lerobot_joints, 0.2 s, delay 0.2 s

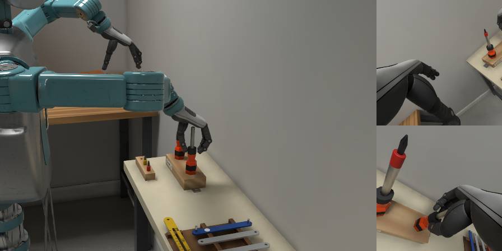R joints 99 24 -105 97 52 -79 97, 560 -105 118, 0 -1 -100, 96 -27 0, 29, tips 14 25 124, 25 69 125, 6 68 125. L joints 126 67 -97 135 78 -82 69, 420 246 291, 0 0 -100, -100 0 0, 96, tips 15 12 123, 21 -106 124, 4 -106 125. Torso joints 319. Base. Camera 91 -1351 705, 32 88 -36, 94 -33 3
{"right_j1.pos": 99.0, "right_j2.pos": 24.0, "right_j3.pos": -105.1, "right_j4.pos": 97.3, "right_j5.pos": 52.2, "right_j6.pos": -78.6, "right_j7.pos": 97.3, "right_grip.pos": 30, "right_thumb_x.pos": 14.4, "right_thumb_y.pos": 24.9, "right_thumb_z.pos": 124.3, "right_index_x.pos": 24.7, "right_index_y.pos": 69.1, "right_index_z.pos": 125.2, "right_middle_x.pos": 6.2, "right_middle_y.pos": 68.0, "right_middle_z.pos": 124.9, "left_j1.pos": 125.7, "left_j2.pos": 67.1, "left_j3.pos": -96.6, "left_j4.pos": 134.7, "left_j5.pos": 77.9, "left_j6.pos": -82.3, "left_j7.pos": 68.7, "left_grip.pos": 100, "left_thumb_x.pos": 15.2, "left_thumb_y.pos": 12.0, "left_thumb_z.pos": 123.1, "left_index_x.pos": 21.2, "left_index_y.pos": -105.7, "left_index_z.pos": 124.2, "left_middle_x.pos": 4.1, "left_middle_y.pos": -106.2, "left_middle_z.pos": 125.3, "t1.pos": 318.8, "forward.pos": 0.0, "left.pos": 0.0, "turn_left.pos": 0.0}

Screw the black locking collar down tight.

{"right_j1.pos": 102.2, "right_j2.pos": 34.7, "right_j3.pos": -109.8, "right_j4.pos": 97.5, "right_j5.pos": 65.6, "right_j6.pos": -43.8, "right_j7.pos": 45.7, "right_grip.pos": 30, "right_thumb_x.pos": 14.4, "right_thumb_y.pos": 24.7, "right_thumb_z.pos": 124.3, "right_index_x.pos": 24.7, "right_index_y.pos": 69.6, "right_index_z.pos": 125.2, "right_middle_x.pos": 6.2, "right_middle_y.pos": 69.0, "right_middle_z.pos": 124.9, "left_j1.pos": 125.6, "left_j2.pos": 67.1, "left_j3.pos": -96.7, "left_j4.pos": 134.7, "left_j5.pos": 77.8, "left_j6.pos": -82.2, "left_j7.pos": 68.7, "left_grip.pos": 100, "left_thumb_x.pos": 15.2, "left_thumb_y.pos": 12.0, "left_thumb_z.pos": 123.1, "left_index_x.pos": 21.2, "left_index_y.pos": -105.7, "left_index_z.pos": 124.2, "left_middle_x.pos": 4.1, "left_middle_y.pos": -106.2, "left_middle_z.pos": 125.3, "t1.pos": 319.8, "forward.pos": -0.2, "left.pos": -0.2, "turn_left.pos": 0.0}
